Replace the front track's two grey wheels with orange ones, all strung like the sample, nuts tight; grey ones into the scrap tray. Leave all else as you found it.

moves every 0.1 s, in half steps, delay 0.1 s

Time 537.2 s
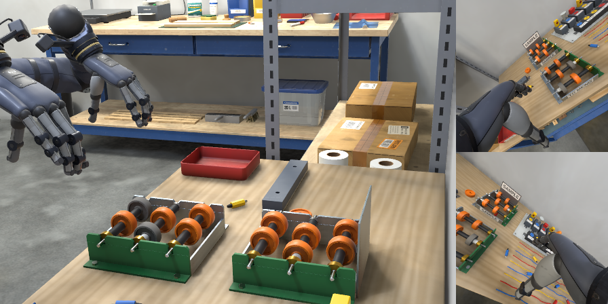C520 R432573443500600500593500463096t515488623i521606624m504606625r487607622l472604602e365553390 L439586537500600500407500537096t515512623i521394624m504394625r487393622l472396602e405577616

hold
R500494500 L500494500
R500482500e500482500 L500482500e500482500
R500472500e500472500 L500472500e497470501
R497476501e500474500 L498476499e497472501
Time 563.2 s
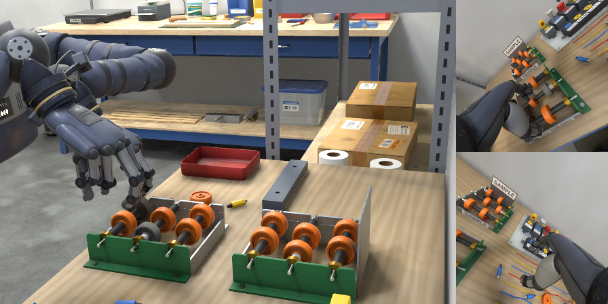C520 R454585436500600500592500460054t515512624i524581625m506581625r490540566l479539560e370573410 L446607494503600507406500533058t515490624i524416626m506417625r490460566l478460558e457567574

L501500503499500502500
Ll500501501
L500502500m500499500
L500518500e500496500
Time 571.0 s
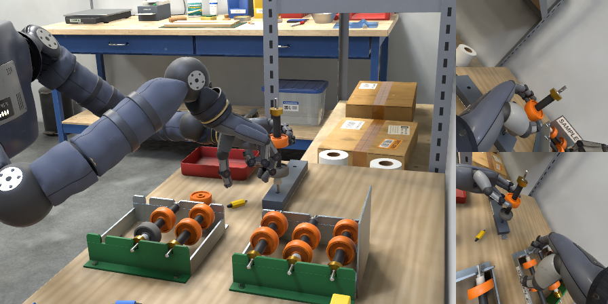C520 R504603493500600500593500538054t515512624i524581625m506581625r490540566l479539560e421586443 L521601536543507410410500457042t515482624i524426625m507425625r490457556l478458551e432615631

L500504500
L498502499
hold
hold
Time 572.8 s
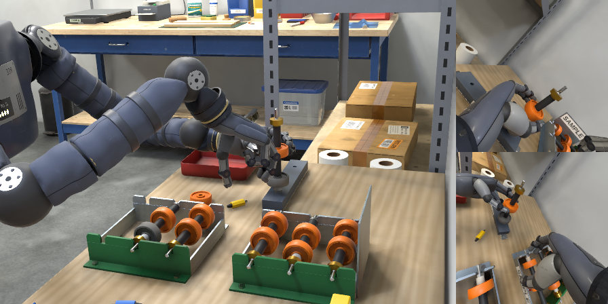C520 R504603493500600500593500538054t515512624i524581625m506581625r490540566l479539560e421586443 L521605535543509410410501457042t515482624i524426625m506425625r490457556l478458551e431617629

L499496497t500502500i500498500m500498500
L499484497t500502500i500497500m500497500
L501472498t500503500i500496500m500496500e516482507
L502472495t500503500i500496500m500496500r500502504l501502503
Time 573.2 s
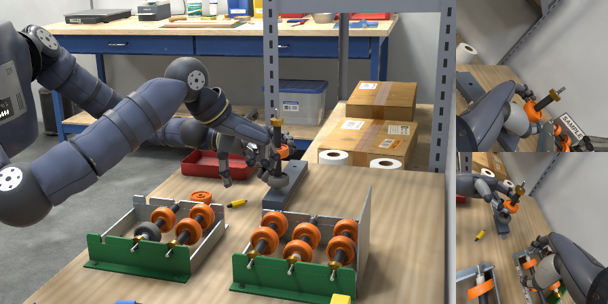C520 R504603493500600500593500538054t515512624i524581625m506581625r490540566l479539560e421586443 L521604535543509410410501457047t515485624i524423626m506423625r490457556l478458551e431616629

L504476491i500497500r500501503l500501503
L501486492r500502506l500502505
Lr500500504l500501503
Lr500500504l500500503
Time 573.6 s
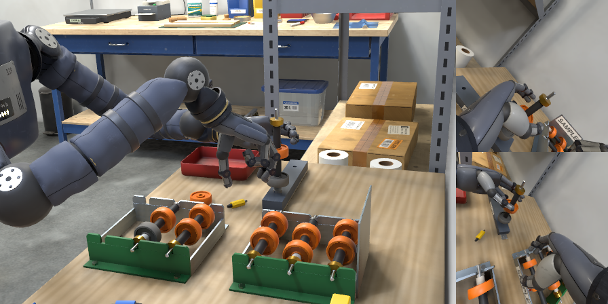C520 R504603493500600500593500538054t515512624i524581625m506581625r490540566l479539560e421586443 L522599533543509410410501457054t515488624i524419626m506419625r490459560l478460555e435613629

Lr500500502l501500502
Lr500500502
Lr500500502l500500501
Ll500500501
R500496504t500502500i500499500m500499500 Lt500496500i500504500m500504500r500501501
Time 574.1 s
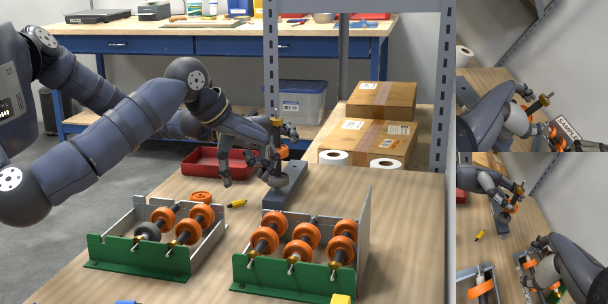C520 R504603493500600500593500538054t515512624i524581625m506581625r490540566l479539560e421586443 L522599533543509410410501457054t515488624i524419626m506419625r490459565l478460559e435613629

R507476525498510499500t500501500 Lt500495500i500505500m500505500r500501501
R516452548496520498500 Lt500495500i500505500m500505500
R522436569497526497500 Lt500496500i500505500m500505500
R525428577495532496500 Lt500496500i500506500m500505500
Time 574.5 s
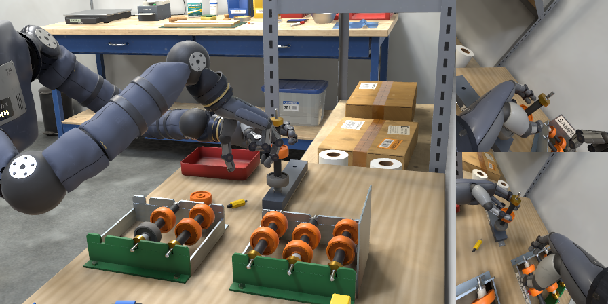C520 R506596500501600498596500528052t515513624i524580625m506581625r490540566l479539560e425583448 L522599533543509410410501457044t515483624i524424626m506424625r490460566l478460559e434613629

R526430581495532496500 Lt500496500i500506500m500505500
R526440581495532496500 Lt500496500i500506500m500505500
R524458580495530496500 Lt500495500i500506500m500505500
R524472580495528496500e529452585 Lt500495500i500506500m500505500
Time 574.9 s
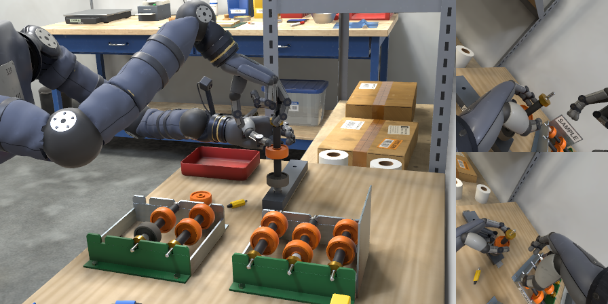C520 R512582518503600494600497504052t515513624i524580625m506581625r490540566l479539560e436572465 L522599533543509410410501457032t515478625i524432626m506431625r490460566l478460559e434613629

R524488576495524496500e520456579 Lt500495500i500506500m500505500
R522496569495522496500e515456576 Lt500495500i500506500m500505500
R519502561497518497500e509458565 Lt500495500i500506500m500505500
R517504551499514497500e502460555 Lt500495500i500506500m500505500
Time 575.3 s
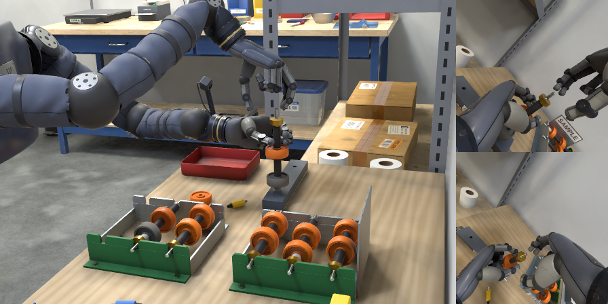C520 R517579534504599490599495486052t515513624i524580625m506581625r490540566l479539560e441562483 L522599533543509410410501457019t515472625i524440626m506437625r490460566l478460559e434613629

R510504528499510497500 L501500498t500495500i500506500m500505500
R503500508 Lt500495500i500507500m500505500
Lt500495500m500506500
Lt500499500i500503499m500506500
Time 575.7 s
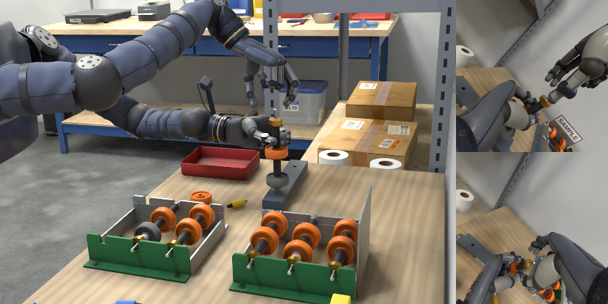C520 R519580540505599489598493480052t515513624i524580625m506581625r490540566l479539560e441557491 L522599533543509410410501457007t515467625i524446627m506444626r490460566l478460559e435613629

R500500500 Lt500496499i499505498m500501499
Lt502479492i497512495m499507495r500500498l501500499
Lt505461482i495517492m499513491r500500497l501500497
L499500502498500499500t507452472i493521489m498517489r500500497
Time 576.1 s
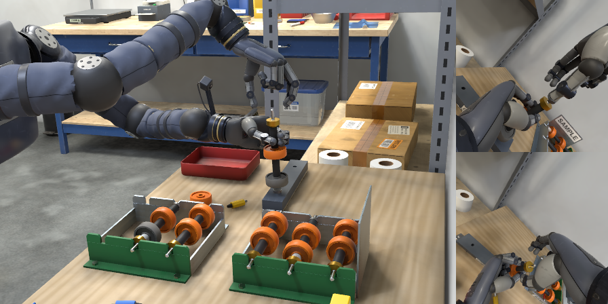C520 R519580539505599489598493480052t515513624i524580625m506581625r490540566l479539560e441557491 L522599533543509410410501457003t515468625i524451625m506449623r490460565l479460558e435613629

L493502510489500495500t507455474r500500497l500500498e476526496
L489506519484500493500t506459476i494521489r500500497l500500498e453548488
L489502519485502494500t505464479i493522488m499510494r500499498l500499498e457542488
L489502521i492524487r500499497l501499498e469528497
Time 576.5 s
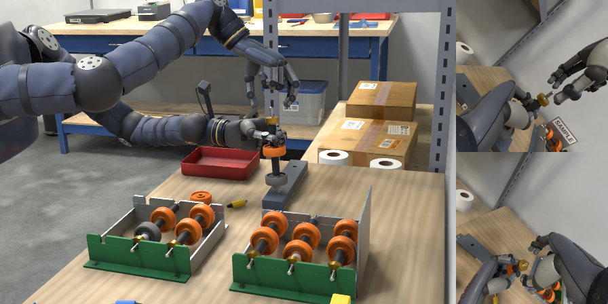C520 R519580539505599490598493480052t515513624i524580625m506581625r490540566l479539560e441557491 L521599535543500410410500457000t516459622i524449626m506453622r490459561l479460555e430618628

L487500525496498498500
L486500527t505463478i492524488m498512491r500499497l500499498
L487500529
R493494510
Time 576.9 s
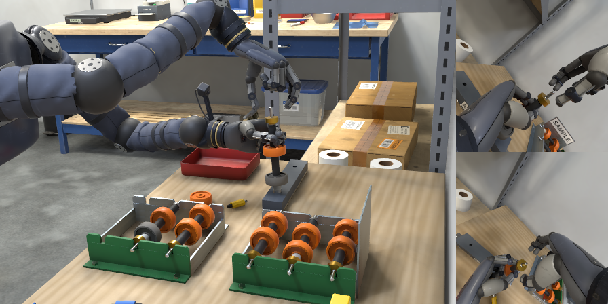C520 R520580538504599490598494480052t515513624i524580625m506581625r490540566l479539560e441557491 L521599535542498409409499458000t517459622i525447626m506452623r490458558l479459553e427622626

Lt504464478r499499498l500500499
hold
hold
R495496507
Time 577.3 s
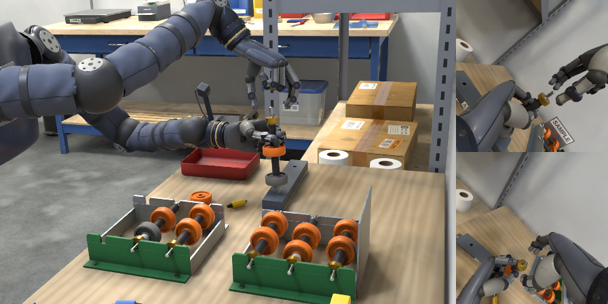C520 R519580538504599490598494480052t515513624i524580625m506581625r490540566l479539560e441557491 L521599535542498409409499458000t517459622i525446627m507452623r490457556l478459551e426622626

hold
R495496507 L488500527
R494494508
R491494511
R489492515 L489498530
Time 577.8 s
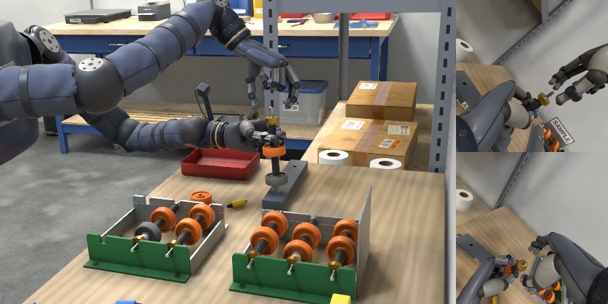C520 R520580538504599490598494480052t515513624i524580625m506581625r490540566l479539560e441557491 L521599535542498409409499458000t517458622i525446627m507452623r490457556l478459551e426622626

hold
hold
hold
R495512507t500505500i500495500m500495500e500500491
R493528506501504498500e500502485
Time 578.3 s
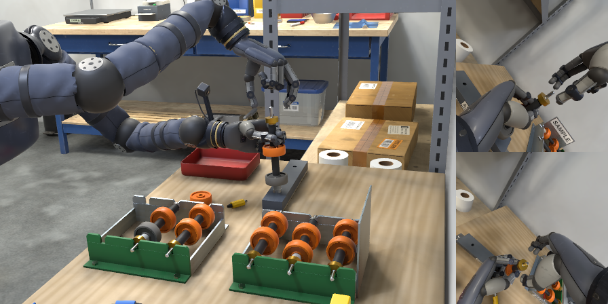C520 R519580539504599490598494480052t515513624i524580625m506581625r490540566l479539560e441557492 L521599535542498409409499458000t517459622i525446627m507452623r490457556l478459551e426622626

R494534504t500505500i500495500m500495500e500504485
R495532507498504499500t500504500i500495500m500495500e498500490
R495516507t500504500i500495500m500495500e500496496 Le484504512
Rt500504500i500495500m500495500
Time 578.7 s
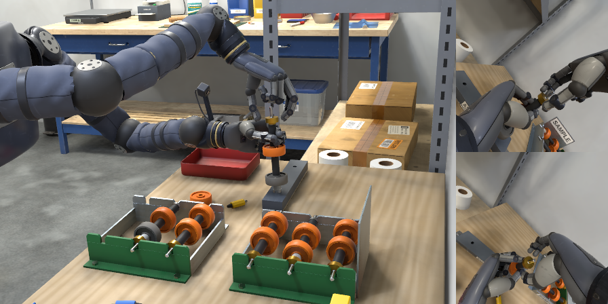C520 R519588539505599490597493477040t515519625i524574625m506574625r490540566l479539560e441557489 L521599535542498409409499458000t517459622i525446627m506452623r490457556l478459551e427623626

Rt500505500i500495500m500495500
Rt500505500i500495500m500495500
Rt500505500i500495500m500495500
Rt500505500i500495500m500495500
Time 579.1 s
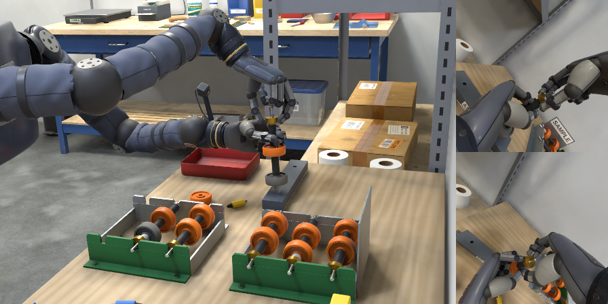C520 R519588538505599490597493477028t515524625i524567625m506567625r490540566l479539560e441557489 L521599535542498409409499458000t517459622i525446627m507452623r490457556l478459551e426623625

Rt500505500i500497500m500495500
Rt500501500m500499500
Rt501512497i499493498m500494498r500500499l500500499
Rt502523492i498488496m499489495r500500497l500500497
Rt503531487i497484494m499485492l501500497
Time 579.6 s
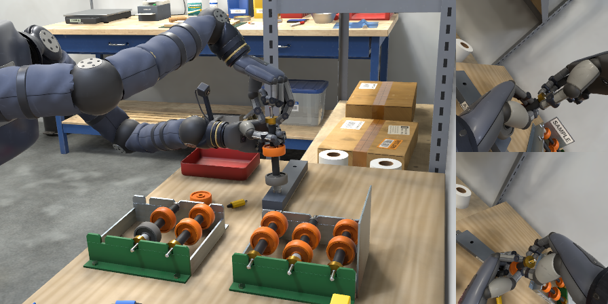C520 R519588538505599490597493477020t515529625i524564626m507564626r490540565l479539559e441557489 L521599535542498409409499458000t517459622i525446627m506452623r490457556l478459551e426623625

R493496510500498500500i497484494r500500497l501501497
R494494508500486500500t504523492i498486496m500488495r500500497l501501497e499490482
R494494508497470501500t504521493i498487496m500489496e499482471
R493494510497454503500r500500497l500500498e497478462
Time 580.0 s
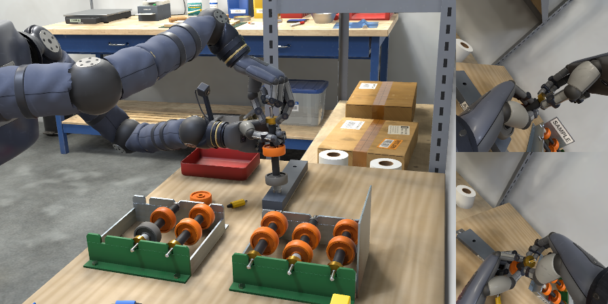C520 R519588538505599490599494484019t515530624i524564626m506563625r490540561l479540555e441556487 L521599535542498409409499458000t517459622i525446627m506452623r490457556l478459551e426623625

R493496510498438505500t501523492i498486495l500500498e496488455
R493496512497426507500t499526490i498484494m499489495r500501497l500500498
R492496514494418508500t497529489i498482494m499489495l500501498
R492496514494416508500t495529488i497480493m500489495
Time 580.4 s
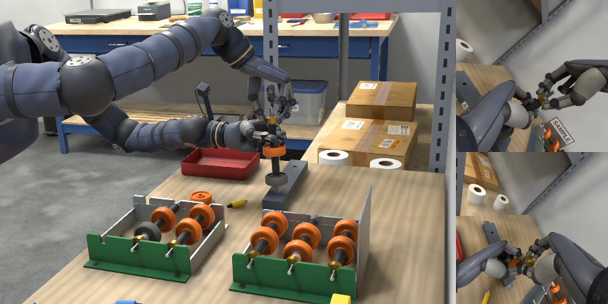C520 R519588538505599490595499532016t522531624i524565626m505560624r490541558l479540552e440554478 L521599535542498409409499458000t517458622i525446627m506452622r490457556l478459551e426622625

R492496514497416507500t492528488r500501499l500501499
R492494514497420507500t491527488l500501499
R492496514497432507500e504492537
R493496512498460504500t495528488r499501499
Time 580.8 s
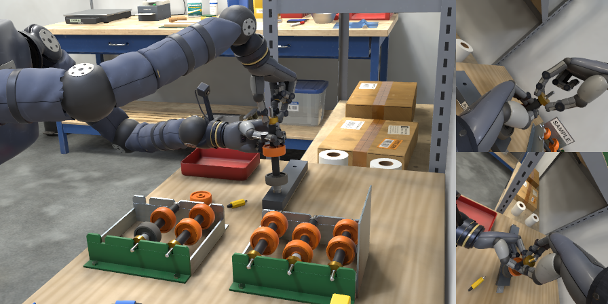C520 R519588538505599490559505580017t517530624i524563626m505561625r490542557l478541551e440557479 L521599535542498409409499458000t517459622i525446627m506452622r490457556l478459551e426622625

R493496510498486499500i498483494m501487494
hold
Rt502530488i497485494
Rt502523492i497490496m500489495
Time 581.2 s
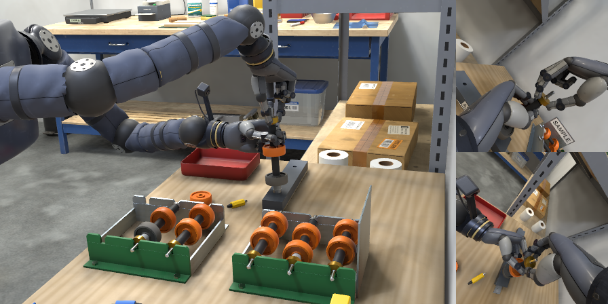C520 R519588539506599490550506587017t511530624i526561625m506563625r490542556l478542551e440555482 L521599535542498409409499458000t517459622i525446627m506452622r490457556l478459551e426622625

R494494508t501508498i499497499m500496499
R494492508t501499500i500501500m499500500
Rt500498500i500502500m500502500e500492500
R497494507t500497500i500503500m500503500
R512494499500504500500t500497500i500504500m500504500e503482514
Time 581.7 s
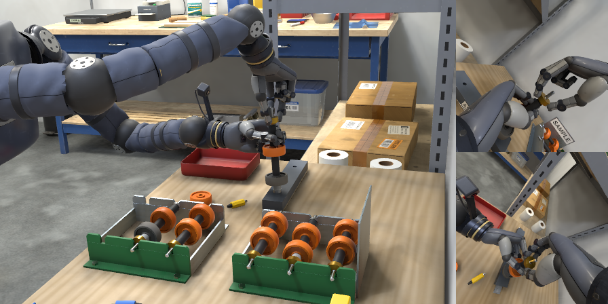C520 R519588539506599490550506587023t512527624i526564625m505565626r490542556l478542551e440555482 L521599535542498409409499458000t517459622i525446627m506452623r490457556l478459551e426623625

R523494486500506500500t502494500i499508500m500506500r500500503l500498504e502478520
R512490473499508497500t502496500i499506500r500499504l500499503
R490492467499508497500t502498500i498504500m501503500r500498507l501498506
R468496499498508499500i499501500r500500504l501500503e493498451 L487500529501498498500
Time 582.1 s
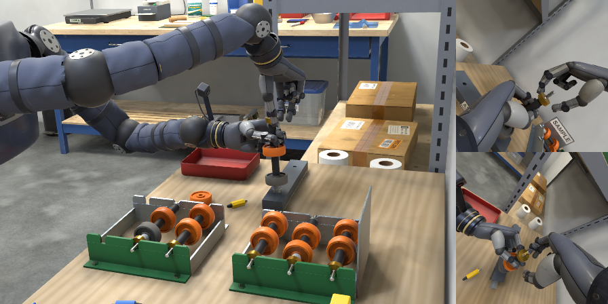C520 R523587533506599490554505584035t513522624i525572626m506571626r490542560l478540554e440552483 L521599535542498409409499458000t517459622i525446627m506452622r490457556l478459551e426623625

R453502538500508500500i499498500r500501503l500500503e491496461
R437502553500508500500t501500500i501495499r500500502l500500502
R434502545498506499500i501490499r500500502 L489498530
R482500551498506499500m501493498l501500501
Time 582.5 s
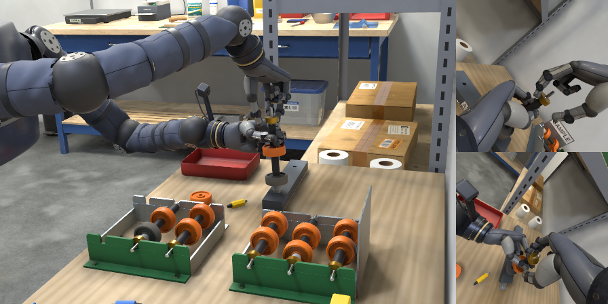C520 R514588538506599490559505580038t514522624i524572625m506578627r490541564l478540558e439551473 L521599535542498409409500458000t517459622i525446627m507452622r490457556l478459551e426623626

R540496554500508500500i500499500m500493498r500499501l501500501
R545494531500508500500i500502500m500499499
R527492492499508497500r500499501
R529488473500508496500t499502500m500501500
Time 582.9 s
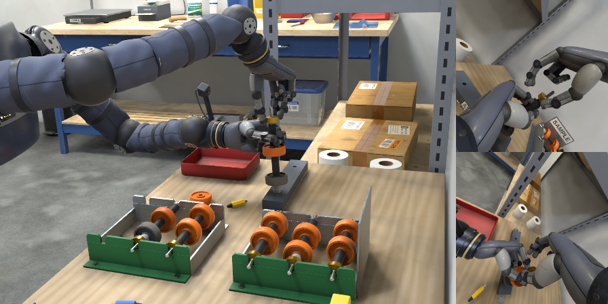C520 R520588544504599490564505577035t519520624i524571625m506571625r490541565l479539559e440551483 L521599535542498409409499458000t517459622i525446627m507452623r490457556l478459551e426623626

R534490471499508497500t494503500
R506492461499508497500t491508499
R466492452499508497500t495507499e483496403
R452494481501508498500t500501500
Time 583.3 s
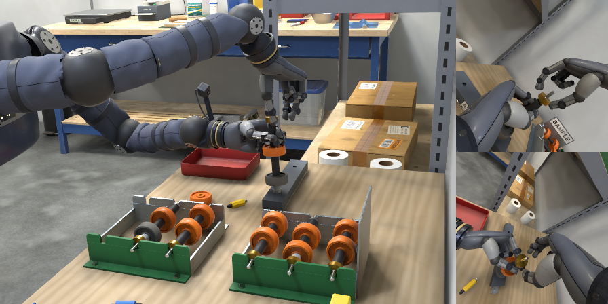C520 R523588535505599490569504572034t514523624i524571625m506571625r490540566l479539559e440551481 L521599535542498409409499458000t517459622i525446627m507452622r490457556l478459551e426623626

R452498534500508500500
R445506566499506502500i501496500
R441504566498504499500i501490499
R488500553500506500500i500493499m501493499
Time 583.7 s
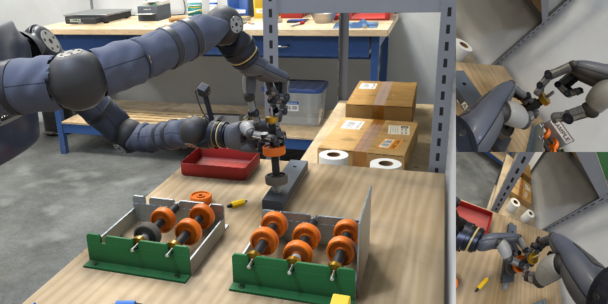C520 R514588539505599490574503568038t514523624i524573626m506578626r490540566l479539559e438550471 L521599535542498409409499458000t517459622i525446627m506452622r490457556l478459551e426622626

R546494544500508500500i500499500m500493499
R550496520498508499500m500498500
R525494487498508499500m500500501
R523488468501508498500m500501500
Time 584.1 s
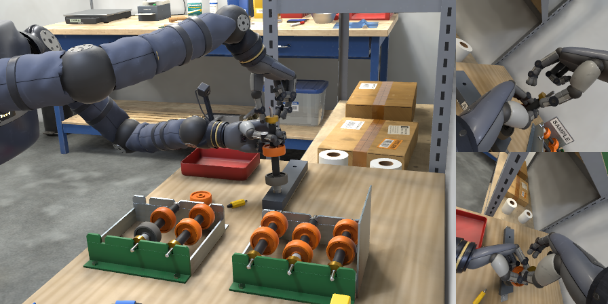C520 R521588544505599490577503563035t519521625i524571625m506570625r490540566l479539559e440550481 L521599535542498409409499458000t517459622i525446627m507452623r490457556l478459551e426622626

R526490466499508497500
R497492457499508497500t491507499
R456494457499508497500t495508499
R449496493499508497500t499502500
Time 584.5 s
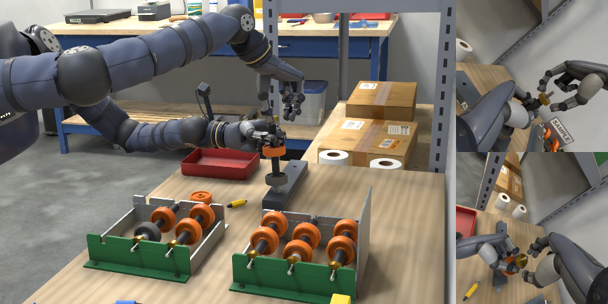C520 R522587534505599490582502558034t514522624i524571625m506571625r490540566l479539559e439550477 L521599535542498409409499458000t517459622i525446627m507452622r490457556l478459551e426622626

R461498544501508498500t502500500
R457504573500506500500t502499500
R449504576497504501500i501492499
R495500557499506502500i501493499
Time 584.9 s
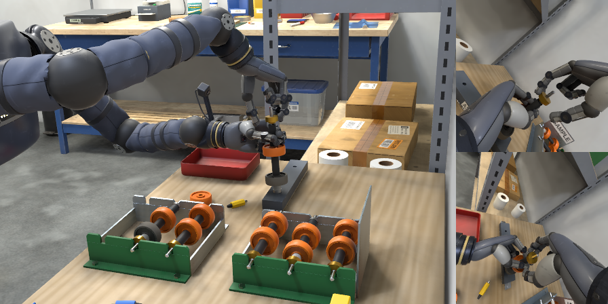C520 R515588539506599490585500552038t515523624i523573626m506579626r490540566l479539559e438549471 L521599535542498409409499458000t517459622i525446627m506452622r490457556l478459551e426622626

R552494536500506500500i500499500m500492499
R549494508500506500500m500498500
R520492480499508497500i500501500e496490494
R516488463500510496500m500501500e497490486
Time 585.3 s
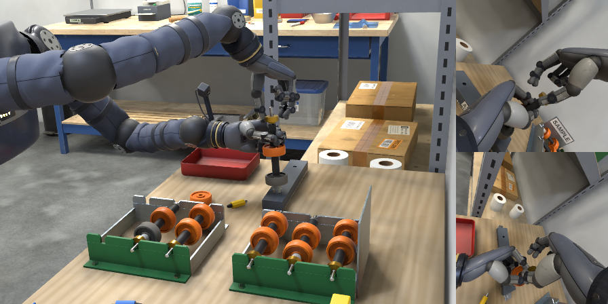C520 R521588543504599490588501548034t518522625i523571625m506571625r490540566l479539559e440549482 L521599535542498409409499458000t517459622i525446627m507452622r490457556l478459551e426622626

R519488460499508497500t494501500
R489492456499508497500t491506499
R447494462499508497500t494508499
R445496502498508499500t499502500
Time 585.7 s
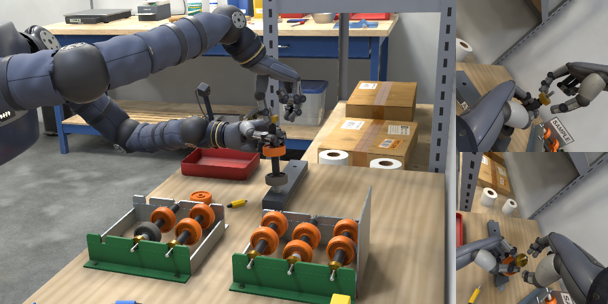C520 R521587533505599490591499542035t514522624i524571625m506572625r490540566l479539559e439548475 L521599535542498409409499458000t517458622i525446627m506452622r490457556l478459551e426623626

R467500551498508499500t502500500
R469504580500506500500
R454506585500504500500i501494500
R462502553i501492499m501494499
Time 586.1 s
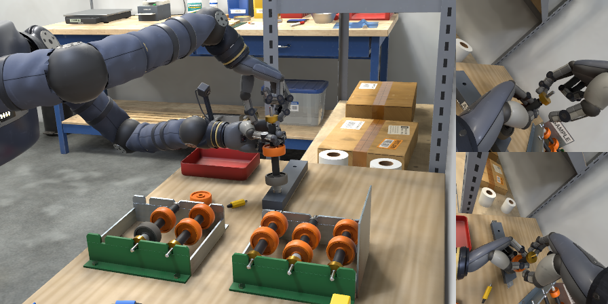C520 R515588540506599490594498535039t515523624i524574626m505580627r490540566l479539559e438547473 L521599535542498409409499458000t517458622i525446627m506452622r490457556l478459551e426623626

R480496520i500498500m501490498
Ri500501500m500497499
Ri500501500
Rm500501500
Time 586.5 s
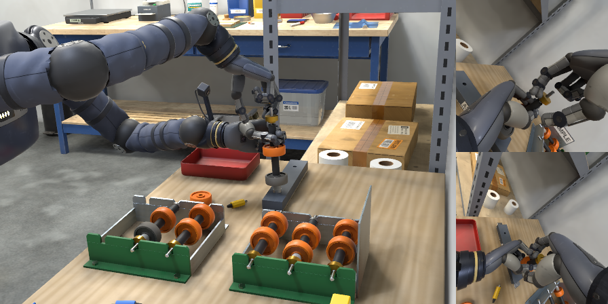C520 R511588543506599490594498535033t515522624i524571625m507570625r490540566l479539559e439547475 L521599535542498409409500458000t517458622i525446627m506452622r490457556l478459551e426623626

hold
R517496512
R557494519500502500500
R562492508e510502557
